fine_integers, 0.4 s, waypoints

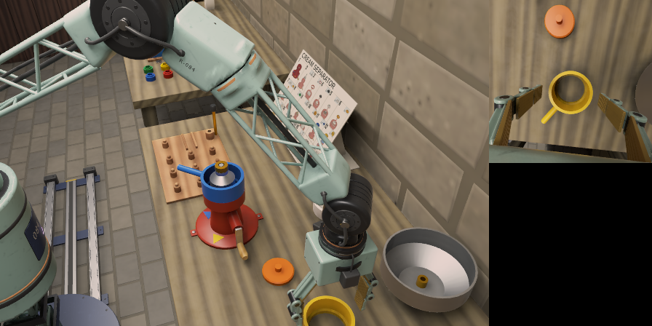R 801 -464 73, -1 2 -100, 100 -2 -1, 140. Camera 487 -977 974, 20 76 -62, 96 -28 -4
80096,-46393,7275,-22288,-21822,-56,13992

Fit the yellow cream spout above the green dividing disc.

80178,-46456,2740,-22425,-21978,-8,13990
